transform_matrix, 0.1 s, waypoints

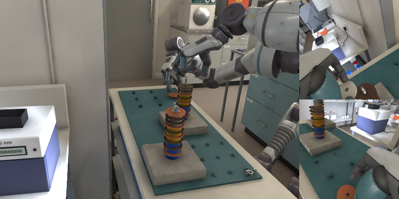R 457 -506 66, -5 42 -91, 99 13 0, 44, tips 21 14 153, 21 102 155, 9 54 92. L 679 -227 231, -4 -13 -99, -85 53 -4, 20, tips 24 -30 133, 25 -85 135, 8 -56 80. Camera 1363 349 506, -60 -70 -39, -77 64 3
right matrix: -0.119 0.992 -0.051 0.457 0.899 0.129 0.417 -0.506 0.421 0.003 -0.907 0.066; gripper: 0.044; thumb: 0.021 0.014 0.153; index: 0.021 0.102 0.155; middle: 0.009 0.054 0.092
left matrix: -0.531 -0.846 -0.042 0.679 -0.837 0.532 -0.132 -0.227 0.134 -0.035 -0.990 0.231; gripper: 0.020; thumb: 0.024 -0.030 0.133; index: 0.025 -0.085 0.135; middle: 0.008 -0.056 0.080

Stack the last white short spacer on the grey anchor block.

right matrix: -0.118 0.992 -0.054 0.458 0.899 0.129 0.418 -0.505 0.421 0.001 -0.907 0.066; middle: 0.009 0.054 0.093
left matrix: -0.529 -0.848 -0.041 0.684 -0.838 0.529 -0.136 -0.227 0.138 -0.038 -0.990 0.224; gripper: 0.017; thumb: 0.024 -0.031 0.132; index: 0.026 -0.082 0.134; middle: 0.008 -0.055 0.081
